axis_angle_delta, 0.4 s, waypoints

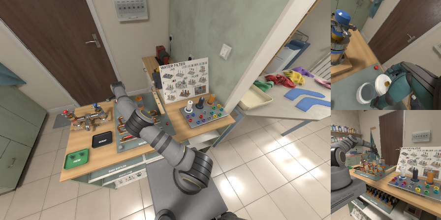R 654 268 955, 0 0 -100, 97 26 0, 65, tips 12 1 104, 18 78 106, 3 78 105. Base. Head -19 51. Camera 12 135 1542, 60 -20 -78, -32 -95 0

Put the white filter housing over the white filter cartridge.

position: 0.0 0.0 0.0; rotation: 0.38 -0.55 -0.74 0.2; gripper: 5.5; thumb: 0.0 0.6 0.0; index: 0.0 -0.4 0.0; middle: 0.0 -0.6 0.0
base: 0.0 0.0 0.0
